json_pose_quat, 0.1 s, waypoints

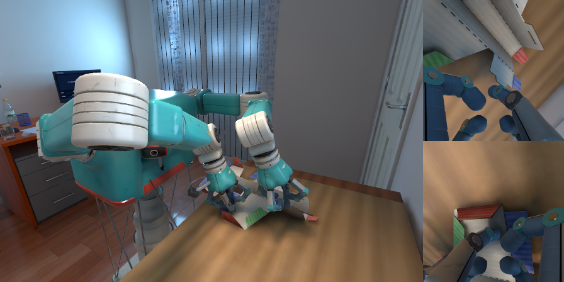R 405 -58 832, 34 8 -94, -33 94 -4, 4, tips 0 2 123, 19 0 91, 0 19 91, -20 0 91. L 541 -35 879, 37 16 -91, 10 97 21, 7, tips 0 0 123, 20 0 91, 0 -20 91, -19 0 91. Base. Camera 615 -522 1220, -48 81 -34, 87 50 -3
{"right": {"position": [0.405, -0.058, 0.832], "rotation": [0.179, -0.166, 0.970, 0.010], "gripper": 0.004, "thumb": [0.000, 0.002, 0.123], "index": [0.019, 0.000, 0.091], "middle": [0.000, 0.019, 0.091], "ring": [-0.020, 0.000, 0.091]}, "left": {"position": [0.541, -0.035, 0.879], "rotation": [0.183, 0.070, 0.976, 0.095], "gripper": 0.007, "thumb": [0.000, 0.000, 0.123], "index": [0.020, 0.000, 0.091], "middle": [0.000, -0.020, 0.091], "ring": [-0.019, 0.000, 0.091]}, "base": [0.000, 0.000, 0.000]}

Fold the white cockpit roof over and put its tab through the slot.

{"right": {"position": [0.404, -0.056, 0.824], "rotation": [0.171, -0.172, 0.970, 0.016], "gripper": 0.007, "thumb": [0.000, -0.001, 0.123], "index": [0.020, 0.000, 0.091], "middle": [0.000, 0.020, 0.091]}, "left": {"position": [0.550, -0.019, 0.879], "rotation": [0.182, 0.069, 0.976, 0.095], "gripper": 0.006, "thumb": [0.000, 0.000, 0.122], "middle": [0.000, -0.020, 0.092]}}
